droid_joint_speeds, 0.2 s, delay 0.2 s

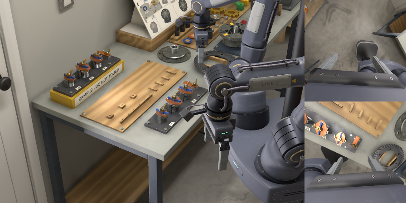R joints 45 -19 -10 123 -17 59 -37, 161 -441 177, 0 -1 -100, -20 -98 0, 78. L joints 1 -5 5 99 -20 87 6, 342 285 309, 0 0 -100, 0 -100 0, 110. Torso joints 521. Base. Camera 718 1267 1210, -17 -80 -58, -98 21 -1

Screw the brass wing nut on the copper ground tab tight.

[0.20, -0.11, 0.08, -0.08, 0.07, 0.15, 0.70, 0.27, 0.00, 0.00, 0.00, 0.00, 0.00, 0.00, 0.00, 0.00, 0.000, 0.000, 0.000, 0.00]
